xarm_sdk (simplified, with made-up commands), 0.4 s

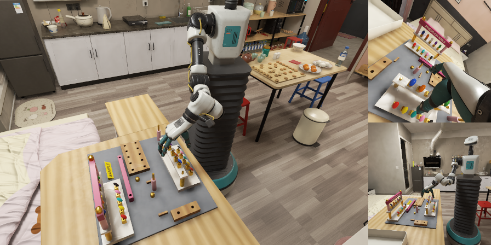R 597 -382 175, 4 -3 -100, 26 -97 4, 96, tips 15 -11 123, 24 105 124, 7 106 125, -10 40 66, -22 39 59. Base. Camera 1205 -486 801, -77 17 -62, 18 98 5
arm.set_servo_cartesian([596.5, -381.6, 174.6, 177.6, -1.6, 15.0])
arm.set_gripper_position(850)
arm.move_thumb(15.5, -11.4, 123.2)
arm.move_index(23.9, 105.3, 124.4)
arm.move_middle(6.6, 105.7, 125.4)
arm.move_ring(-9.9, 40.0, 66.0)
arm.move_little(-21.5, 38.9, 59.3)
base.move(0.0, 0.0, 0.0)

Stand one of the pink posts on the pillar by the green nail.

arm.set_servo_cartesian([548.6, -392.1, 174.7, 178.2, -1.3, 21.2])
arm.set_gripper_position(505)
arm.move_thumb(15.0, 13.8, 124.5)
arm.move_index(23.8, 81.3, 125.5)
arm.move_middle(6.6, 83.7, 125.3)
arm.move_ring(-10.1, 39.8, 65.2)
arm.move_little(-21.5, 39.3, 59.2)
base.move(0.0, 0.1, 0.0)
